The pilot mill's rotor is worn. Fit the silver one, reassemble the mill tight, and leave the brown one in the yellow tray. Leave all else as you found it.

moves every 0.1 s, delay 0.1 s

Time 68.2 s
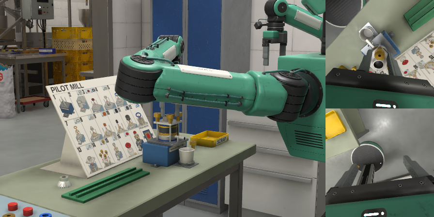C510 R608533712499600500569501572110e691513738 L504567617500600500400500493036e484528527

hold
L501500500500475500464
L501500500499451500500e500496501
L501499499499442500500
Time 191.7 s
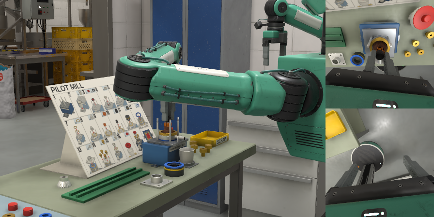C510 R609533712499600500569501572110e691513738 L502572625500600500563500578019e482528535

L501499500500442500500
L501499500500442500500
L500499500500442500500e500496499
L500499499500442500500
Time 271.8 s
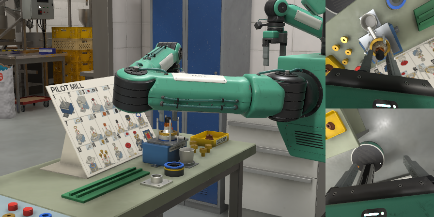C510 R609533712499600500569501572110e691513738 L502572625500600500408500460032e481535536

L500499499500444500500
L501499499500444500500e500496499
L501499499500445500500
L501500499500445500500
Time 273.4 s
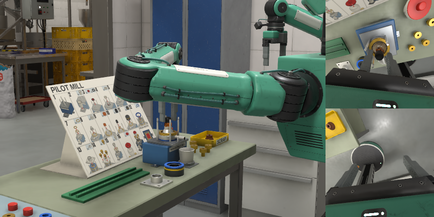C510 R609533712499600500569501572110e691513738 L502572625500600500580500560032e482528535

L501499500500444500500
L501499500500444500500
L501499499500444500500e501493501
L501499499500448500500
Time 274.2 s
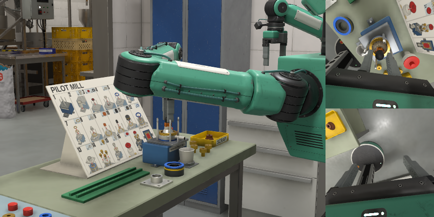C510 R609533712499600500569501572110e691513738 L502572625500600499469500595032e483525535

L500499499501525500468
L500499499501549500500
L501499499500557500500e499503502
L501499500500558500500
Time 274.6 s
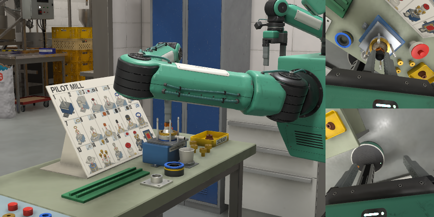C510 R609533712499600500569501572110e691513738 L502572625500600500515500599020e482527534

L501499500500558500500
L501499500500558500500e499503503
L501499500501558500500
L501499500501558500500
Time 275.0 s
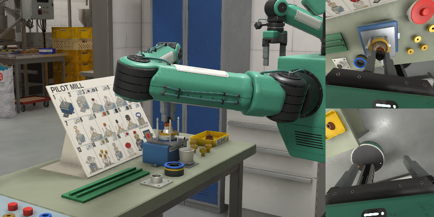C510 R608533712499600500569501572110e691513738 L502572625500600500586500551020e482528535

L501499500500558500500
L501499500500558500500e499502502
L501499500501558500500
L501499500501558500500
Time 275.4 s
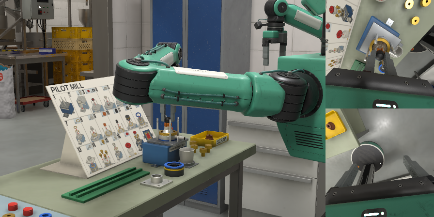C510 R608533712499600500569501572110e691513738 L502572625500600500594500467020e482530535

L501499500500558500500e499503502
L501499500500558500500
L501499500501558500500
L501499500501558500500
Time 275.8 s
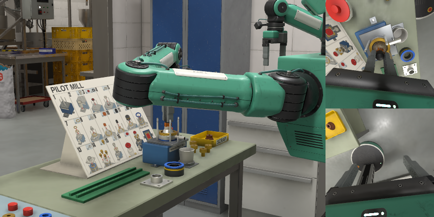C510 R609533712499600500569501572110e691513738 L502572625500600500535500406020e481532536

L501499500501558500500e500502501
L501499500501559500500
L501499500500560500500
L501499500500556500500
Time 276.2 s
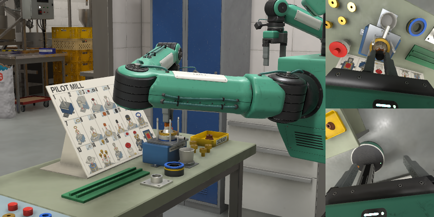C510 R609533712499600500569501572110e691513738 L502572625500600500451500413021e481533536

L501499500501535500500
hold
hold
hold
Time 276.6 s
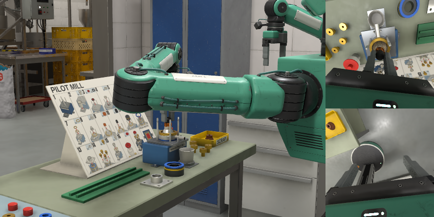C510 R608533712499600500569501572110e691513738 L502572625500600500420500440020e481535536

L501499499500516500500e500498502
L501499499500528500500
L501499499500521500500
hold
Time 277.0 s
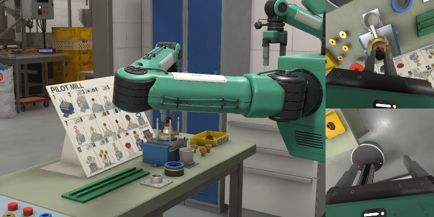C510 R609533712499600500569501572110e691513738 L502572625500600500408500460020e481535536

hold
L501499500500501500512
hold
hold
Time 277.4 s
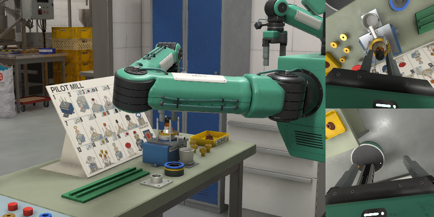C510 R609533712499600500569501572110e691513738 L502572625500600500407500463032e481535536

hold
L500497499
L500486499500498500500
L501475496500493500500
L503474484500479500500
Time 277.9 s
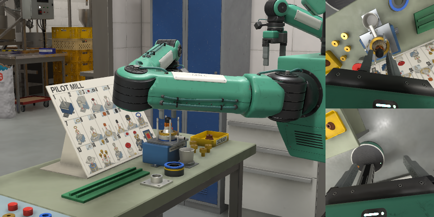C510 R608533712499600500569501572110e691513738 L502567625500600500409500459032e481533537

L504479471500465500500e507490474
L505493462500456500500e510497463
L505507460500451500500e512505460
L505514462500450500500e514508461
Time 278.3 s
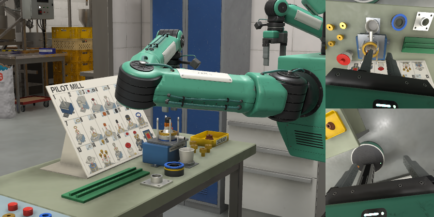C510 R609533712499600500569501572110e691513738 L504563612500600500442500419032e484531526

L505516466499450500500e514508464
L505520470499450500500e514510466
L504524473500449500500e515511471
L503530477500449500500e515510472
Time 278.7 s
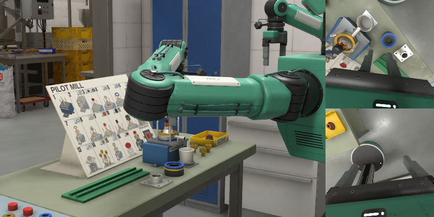C510 R609533712499600500569501572110e691513738 L505571598499600500514500401032e490535510

L503534482500451500500
L502537488500455499500
L502538492500460499500
L502531496500471500500
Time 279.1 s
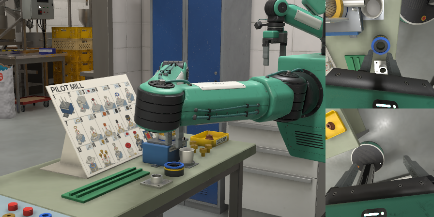C510 R609533712499600500569501572110e691513738 L506587591500600500576500435032e496539499

L502522498500482500500
L501511500500491500500
hold
hold
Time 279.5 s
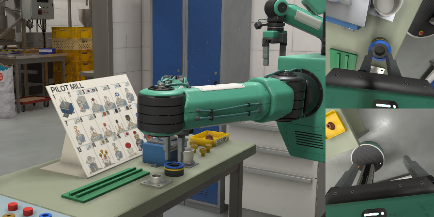C510 R608533712499600500569501572110e691513738 L506596591500600500589500455032e497542498

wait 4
L501499500
hold
hold
L501499500500500500540
L501499500500500500540
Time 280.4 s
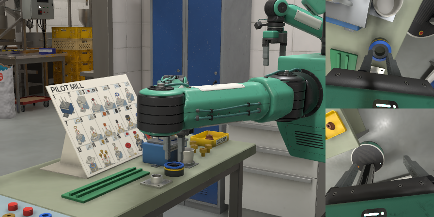C510 R608533712499600500569501572110e691513738 L506595591500600500589500454034e497542498

L501499499500500500530
hold
L501501499
L501510499
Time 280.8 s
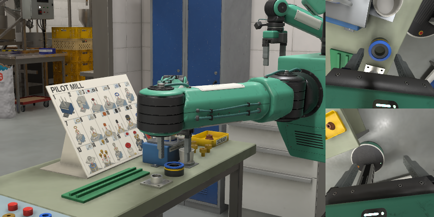C510 R608533712499600500569501572110e691513738 L506595591500600500589500454074e497542498

L501519499
L501520499
L501515500
L501508500
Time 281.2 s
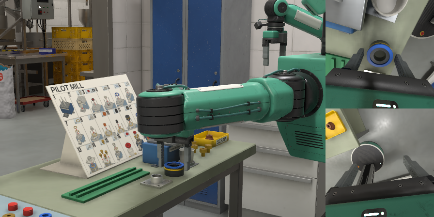C510 R608533712499600500569501572110e691513738 L506603591500600500589500454074e497543498

hold
hold
hold
L501499499500500501460
L501499499500500500460
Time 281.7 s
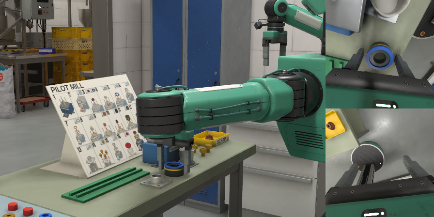C510 R609533712499600500569501572110e691513738 L506604591500600500589500454074e497543498

L501499499500500500460
L501499500500500500490
L501492500500500500490
L500480500500500500490
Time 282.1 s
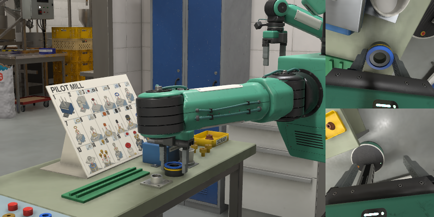C510 R608533712499600500569501572110e691513738 L506604591500600500589500454059e497543498

L501466500
L501456500
L501450502500501500500
L500449505500502500500
